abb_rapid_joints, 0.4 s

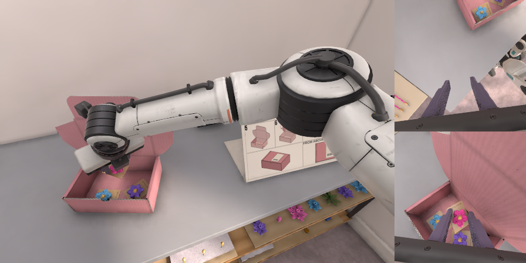R joints 100 -13 -108 75 78 -54 59, 497 215 90, 41 32 -85, 62 -79 0, 41. L joints -36 79 61 122 95 -115 1, 288 454 176, 0 0 -100, -40 -92 0, 52. Torso joints 301. Base. Camera 154 -4 499, 76 -3 -65, -4 -100 0
T_ROB_R: MoveAbsJ [100.0,-12.8,-107.9,75.4,77.5,-54.1,59.0], vmax, fine, tool0;
T_ROB_R: g_MoveTo 40.7;
T_ROB_L: MoveAbsJ [-36.3,78.9,60.9,121.9,95.2,-114.8,1.1], vmax, fine, tool0;
T_ROB_L: g_MoveTo 52.2;
Set_torso [301.3];
Set_base [0.0,0.0,0.0];

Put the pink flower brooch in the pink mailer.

T_ROB_R: MoveAbsJ [94.4,-15.0,-113.9,72.7,72.5,-49.2,62.3], vmax, fine, tool0;
T_ROB_R: g_MoveTo 38.1;
